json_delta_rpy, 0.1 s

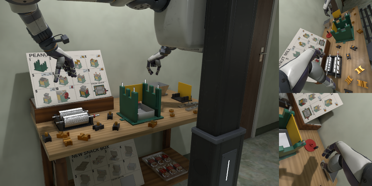R 518 -174 998, 15 -17 -97, 85 53 4, 19, tips 15 30 125, 23 63 126, 6 64 125, -10 40 66, -21 39 60. L 408 391 1048, 0 0 -100, -57 82 0, 96, tips 15 12 123, 21 -106 124, 4 -106 125, -13 -107 122, -28 -104 102. Base. Camera -586 644 1261, 81 -52 -28, -54 -84 1

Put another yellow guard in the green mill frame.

{"right": {"position": {"x": 1.6, "y": -25.1, "z": -5.9}, "rotation": {"roll": 0.5, "pitch": 1.0, "yaw": 5.3}}}
